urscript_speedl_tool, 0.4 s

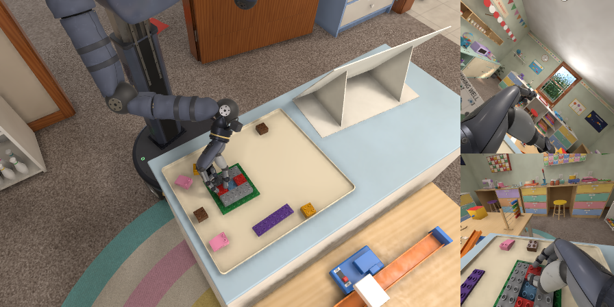R -57 823 423, 31 76 -57, -88 0 -47, 8, tips 17 29 124, 17 58 125, 7 45 63, -10 43 56, -22 42 51. L 180 378 794, -23 1 -97, -96 19 23, 96, tips 15 12 123, 21 -106 124, 4 -106 125, -13 -107 122, -28 -104 102. Camera 1662, -2 84 55, 100 3 0

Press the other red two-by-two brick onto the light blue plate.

speedl(in_tool([0.027, -0.004, -0.035, -0.01, 0.04, -0.01]), a=5) # right
rq_move(255) # right
set_thumb([-0.002, -0.031, 0.008]) # right
set_index([-0.003, 0.038, 0.010]) # right
set_middle([0.000, -0.001, 0.007]) # right
set_ring([-0.001, -0.004, 0.010]) # right
set_little([0.002, -0.002, 0.006]) # right
speedl(in_tool([0.000, 0.000, 0.000, 0.00, 0.00, 0.00]), a=5) # left
rq_move(0) # left
set_thumb([0.000, 0.000, 0.000]) # left
set_index([0.000, 0.000, 0.000]) # left
set_middle([0.000, 0.000, 0.000]) # left
set_ring([0.000, 0.000, 0.000]) # left
set_little([0.000, 0.000, 0.000]) # left
